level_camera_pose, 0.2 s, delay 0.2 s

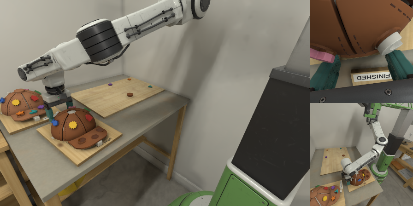R -396 422 598, 0 100 0, -56 0 -83, 76. Base. Camera 1304, 4 47 88, 100 -8 0
R401605399500600500444500417076 B500500500

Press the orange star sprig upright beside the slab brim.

R402601401500600500444500417041
